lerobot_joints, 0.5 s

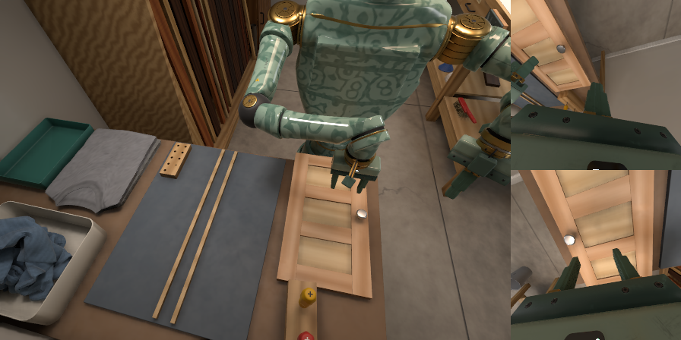R joints 79 9 -76 93 116 -124 -56, 443 20 942, 0 3 -100, -1 -100 -3, 60. L joints 88 59 -69 120 114 -104 63, 479 233 1046, 30 -16 -94, 48 87 0, 0. Torso joints 315. Base. Camera 893 -108 1569, -57 -18 -80, -25 97 -3
{"right_j1.pos": 79.5, "right_j2.pos": 8.8, "right_j3.pos": -76.1, "right_j4.pos": 93.2, "right_j5.pos": 115.9, "right_j6.pos": -124.3, "right_j7.pos": -55.7, "right_grip.pos": 55, "left_j1.pos": 87.9, "left_j2.pos": 59.2, "left_j3.pos": -68.5, "left_j4.pos": 120.3, "left_j5.pos": 114.4, "left_j6.pos": -104.5, "left_j7.pos": 63.3, "left_grip.pos": 0, "t1.pos": 315.3, "forward.pos": 0.0, "left.pos": 0.0, "turn_left.pos": 0.0}

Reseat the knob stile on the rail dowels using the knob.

{"right_j1.pos": 79.9, "right_j2.pos": 8.8, "right_j3.pos": -76.4, "right_j4.pos": 93.1, "right_j5.pos": 116.8, "right_j6.pos": -124.6, "right_j7.pos": -55.5, "right_grip.pos": 55, "left_j1.pos": 88.0, "left_j2.pos": 59.2, "left_j3.pos": -68.5, "left_j4.pos": 120.3, "left_j5.pos": 114.5, "left_j6.pos": -104.6, "left_j7.pos": 63.3, "left_grip.pos": 36, "t1.pos": 315.3, "forward.pos": 0.0, "left.pos": 0.0, "turn_left.pos": 0.0}
